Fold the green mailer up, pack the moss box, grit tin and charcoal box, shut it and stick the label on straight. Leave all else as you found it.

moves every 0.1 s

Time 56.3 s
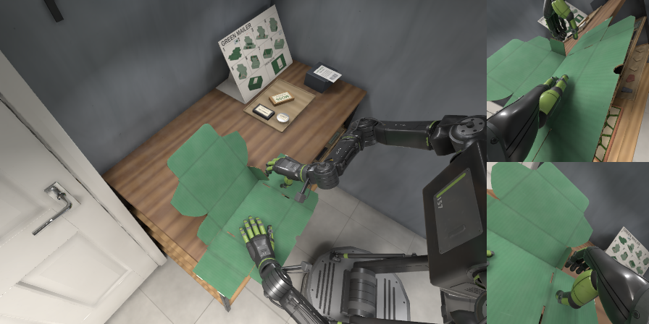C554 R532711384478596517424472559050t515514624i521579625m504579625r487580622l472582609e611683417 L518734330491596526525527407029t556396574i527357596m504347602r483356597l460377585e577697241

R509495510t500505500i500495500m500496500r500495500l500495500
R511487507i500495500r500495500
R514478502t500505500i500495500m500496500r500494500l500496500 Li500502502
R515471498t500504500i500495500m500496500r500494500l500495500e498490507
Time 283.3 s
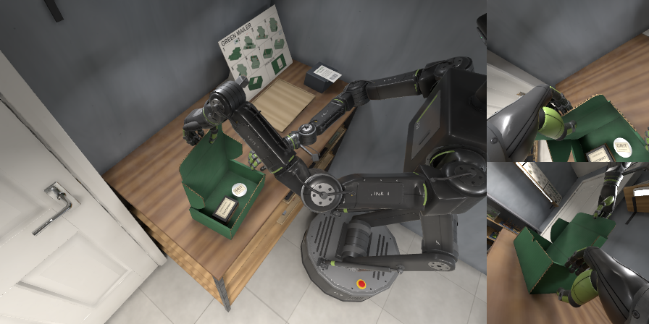C554 R517711396438572470435431469043t515519624i521579625m504574625r488575622l473577609e617684469 L476653386505600497587494451015t515469624i521440626m504438625r487438622l472438609e545637331

Ri500484499 Lt500497500i500506500m500505500r500505500l500506500
Ri499483498 Lt500496500i500506500m500505500r500505500l500506500
R501513500i499482498 Lt500496500i500506500m500505500r500505500l500506500
Ri499481497 Lt500496500i500505500m500505500r500505500
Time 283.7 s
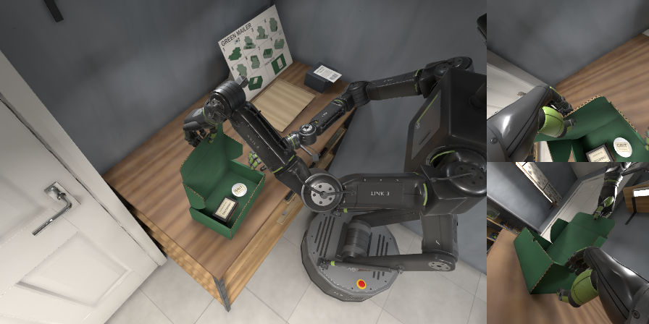C554 R517711396438572470435431469043t515519624i521579626m504574625r488575622l473577609e618684469 L476653386505600497587494451004t515465624i521447626m504444626r487445622l472445610e545637332

R500513501i500480497 Lt500496500m500505500r500505500
Ri500479497 L501499499502500504500t500496500m500504500
Ri500479497 L504500499505500510500t500497499i499505498m500501499r500506500l501505500e502515474
Ri499478496 L506501498508500514500t501489496i499509497m500502498r500504499e504524467
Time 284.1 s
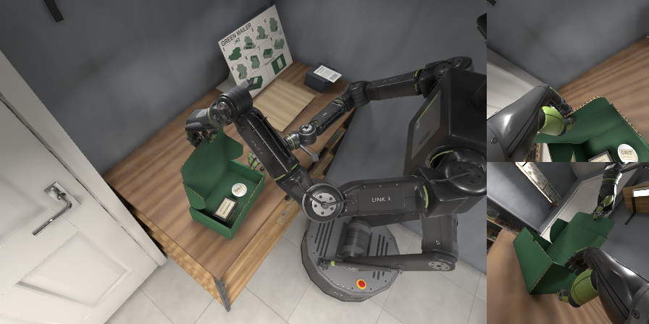C554 R517710396438572469435431469042t515519624i522578626m504574625r488575622l473577609e618684469 L476653386495600502587506451000t515464625i521450626m504448625r487449623l472449610e546640326

L506502497509501515500t502481492i499511495m500503497r501504498
Ri499478496 L506502497509501515500t503479492i499510496m500503498r501504498l501502499
Ri500477496 L506502498509500515500
L506503498509500515500r501503499l501503499
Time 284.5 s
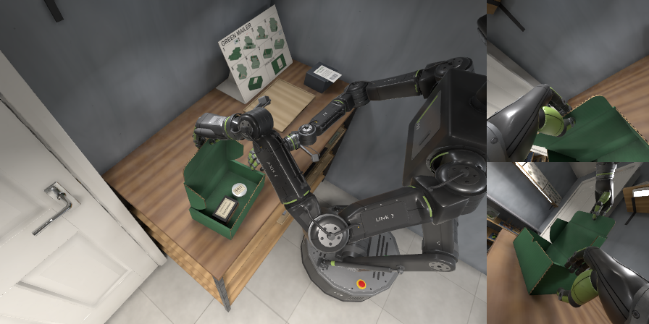C554 R516710396438572470435431469042t515519624i521577626m504574625r488575622l473577609e617684469 L478653385472595516582532453000t515463624i521451625m504449624r487450622l472448610e549651313

Ri500476495 L506504498509500515500r501504498
L507506498509500515500
Ri499475495 L507507498510500515500
L507508498510500515500
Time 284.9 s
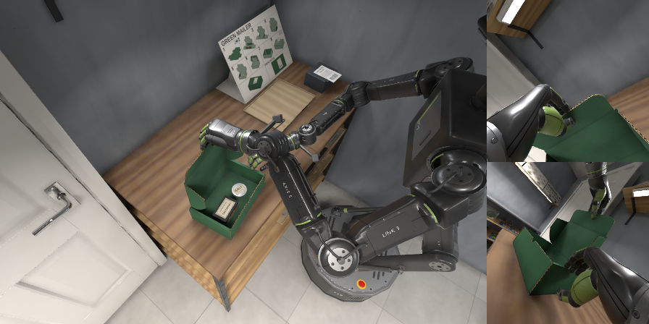C554 R516710395438572470435431469042t515519624i521577626m504574625r488575622l473577609e617684469 L480653383451582528571557459000t515463624i521450625m504449624r487450622l471447611e556661302

Ri499475495 L508509499509499515500
L508512499509499515500
Ri499475494 L508514500509500515500l502506498
Ri500474494 L508517500510501515500
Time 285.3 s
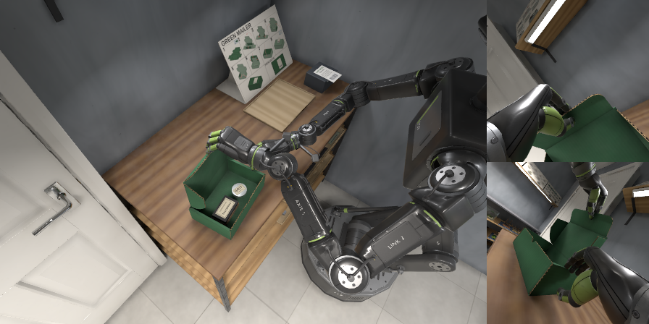C554 R516710395438572470435431469041t515519624i520576626m504574625r488575622l473577609e617684469 L483654381433564538555577468000t515463624i521450625m504449624r487449622l471448611e564671295

Ri500474494 L509518502510501515500
L509521503510500515500
L508524504510500515500
L505527504510501514500
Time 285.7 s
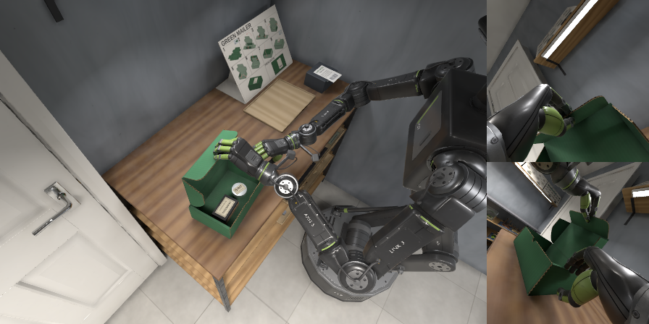C554 R516710396437572470435430469040t515519624i521575626m504573625r488575622l473577609e617684469 L487660380420540545535591479000t514463624i521450626m504449624r487450622l472451610e577690299

Rm500501501 L502527504510501514500
R501515500 L499527504509501514500
Ri499475493m500502501 L497528506508500512500l501500500
L497522506505500506500t502490497i500506498m500501500r500502499
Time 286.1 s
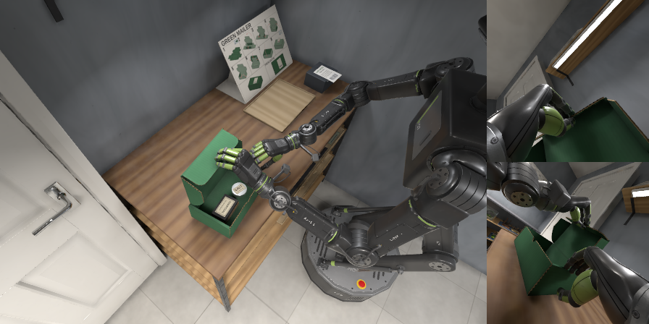C554 R516710396437572470435430469039t515519624i521574625m504573625r488575622l473577609e617684469 L486668379414518548515598491000t514463624i521449626m504447624r487449622l473452609e592707320

Rm500503501 L500512504500500497500t500499500i500501500m500501500r500501500l499499500
Ri500476493 L501504502496500491500t500502500i500499500m500500499r500499500l499497500
R501515500m500504501 L501500500495500489500t500503499i500495500m500498499r500497500l499495500
L501498499495499490500t501508499i500487499m500490500r500485500l499487501
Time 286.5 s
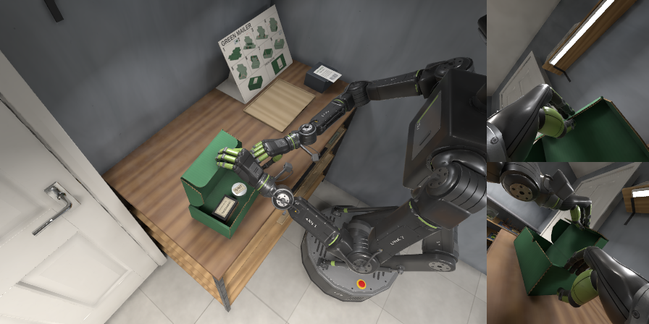C554 R516710396437572470435431469040t515519624i521574625m504574625r488575622l473577609e617684469 L487668380417528548524596486007t514467624i521445627m504445624r487446623l472448609e591705314

Rm501505501 L501496498495499490500t501522499i500474498m500480501r500475499l499476501
Rm501503501 L503490498494499490500t501527500i500465494m500476501r500474499l501469501
L504483496493499489500t500518500i499468493m501473499r501484499e472459456
Rm500503501 L505478493492499487500t500507500i500488499m501479498r501489500e469449457
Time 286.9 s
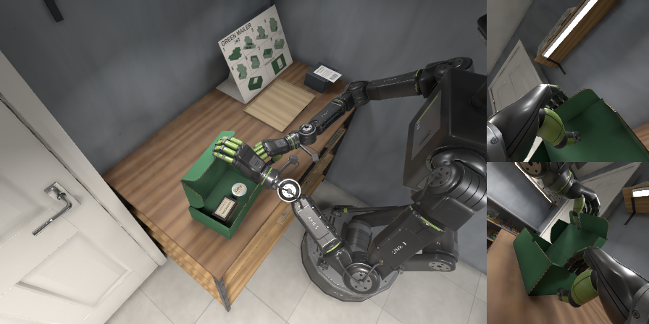C554 R516710396438572470435431469040t515519624i522574625m504574625r488575622l473577609e617684469 L489663379422545544539589478067t515492624i521407621m504414625r487418622l472415611e581693299

L506476492492499486500i500502503m500493500r501494500l501495498e472448465
L504477495492500486500i500507504m500502501e473450477
L498476499492500485500i500505502m500505501l500496499e472453489
Rm500504501 L492476502492499485500e472458501
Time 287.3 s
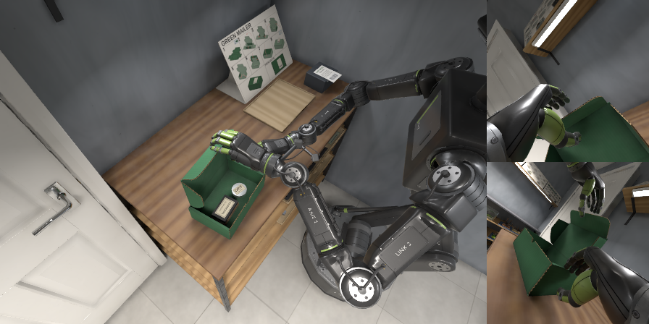C554 R516710396438572470435431469040t515519624i521575625m504574625r488575622l473577609e617684469 L490654378434566537557575468065t515493624i521413625m504412625r488413622l473413610e569672288

L490476504491499485500l499496499
L488480506491500484500m500501500l500499500
L486485508492500484500
L485490509492500485500
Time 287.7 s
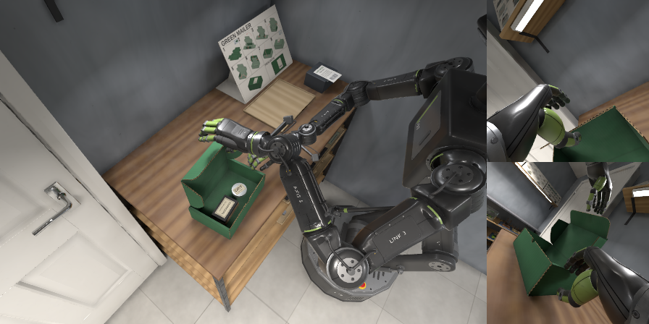C554 R516710396438572470435431469040t515519624i521575625m504574625r488575622l473577609e617684469 L485648380452584527573555459064t515493624i521413625m504413625r488413622l473411609e558658295

L485494510492500485500
L486500509492500486500
L487508508492500487500
L488513507493499487500
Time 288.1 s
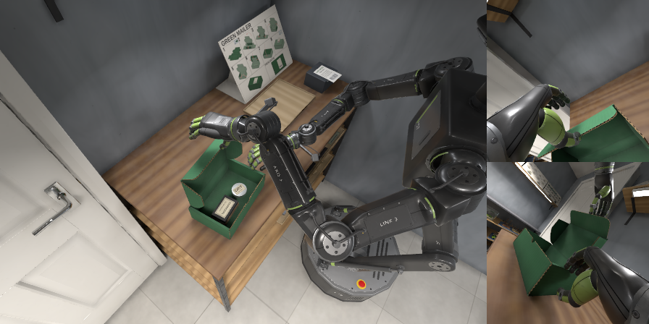C554 R516710396438572470435431469040t515519624i521575625m504574625r488575622l473577609e617684469 L479651384472595516582532453064t515493624i521413625m504414625r488413622l473411609e551651308

L489515506494499488500
L494516504495500491500
L501516500496500494500
L505515497497500496500
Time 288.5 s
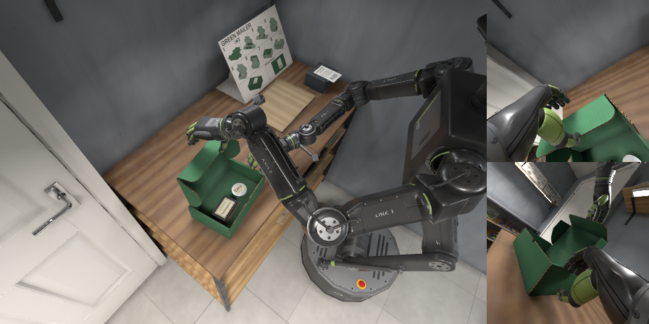C554 R516710396438572470435431469040t515519624i521575625m504574625r488575622l473577609e617684469 L478657385485599509586517451065t515493624i521413625m504414625r488413622l473411609e548648315

Rm500505501 L507516496498500497500
L506516497498500497500
L504516498498500496500t501499501
L502515499498499496500
